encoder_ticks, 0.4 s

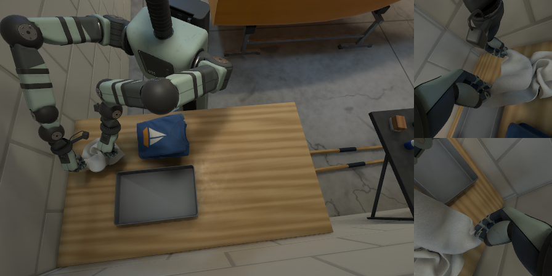R joints 128 16 23 95 15 -11 -37, 559 -153 150, -16 -10 -98, 87 45 -19, 0, tips 13 36 103, 19 46 105, 3 46 105, -10 42 102. L joints 125 -5 67 106 68 8 21, 457 -52 207, 0 -1 -100, -100 0 0, 0, tips 13 -38 102, 18 -49 104, 3 -50 104, -11 -47 102. Torso joints 757. Base. Camera 520 371 982, -33 -13 -94, -44 90 3
3505,2227,2308,3133,2221,1918,1624,0,13,36,103,19,46,105,3,46,105,-10,42,102,3472,1991,2813,3258,2824,2141,2283,0,13,-38,102,18,-49,104,3,-50,104,-11,-47,102,757,0,0,2048

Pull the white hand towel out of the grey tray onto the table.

3625,2298,2293,3239,2235,1976,1663,0,14,47,98,17,38,102,4,43,103,-10,42,102,3496,2036,2812,3261,2812,2123,2231,0,14,-46,99,17,-41,101,3,-48,104,-11,-47,102,757,0,0,2048
